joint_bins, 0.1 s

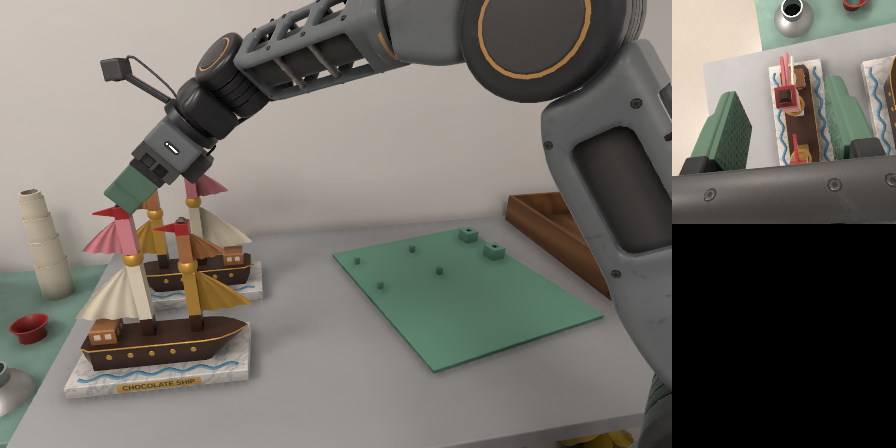R joints -40 27 79 47 49 108, 453 467 1054, 2 74 -68, 100 -4 -1, 57. Torso joints 412. Base. Camera -105 317 1240, 89 -17 -41, -19 -98 0

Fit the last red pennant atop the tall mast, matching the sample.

131 123 128 126 134 130 255 128 128 128 128
